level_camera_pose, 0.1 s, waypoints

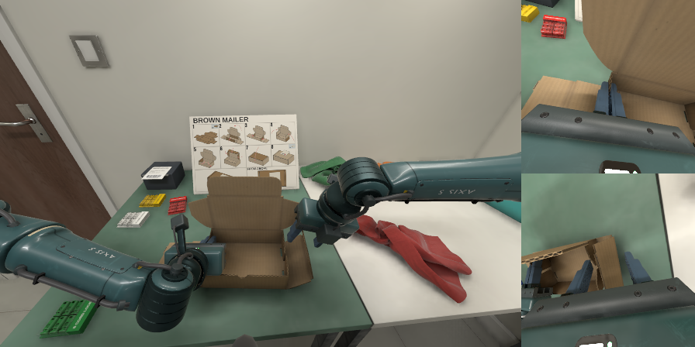R 105 350 272, -26 94 22, 96 27 -2, 58. L -131 387 293, 0 54 84, 100 0 0, 2. Base. Camera 428, 0 52 85, 100 0 0
R526588318474594522596527498058 L467597323500554584600500500002 B500500500

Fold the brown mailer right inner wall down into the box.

R526588318474594522596527499058 L467599324500557582600500500000
